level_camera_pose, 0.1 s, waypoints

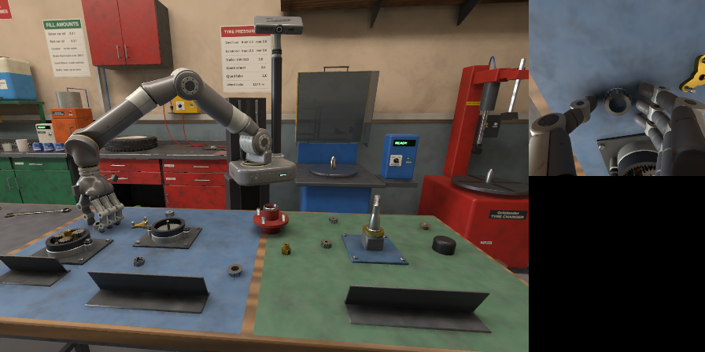R -595 387 809, 0 100 0, 95 0 -33, 67, tips 0 -46 176, 30 44 178, 0 44 178, -30 44 178. Base. Camera 1261, 0 26 96, 100 1 0
R351597452500600500595500467067t500500500i500500500m500500500r500500500 B500500500

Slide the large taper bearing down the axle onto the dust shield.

R351597452500600501595500468064t500504500i500496500m500496500r500496500 B501500500
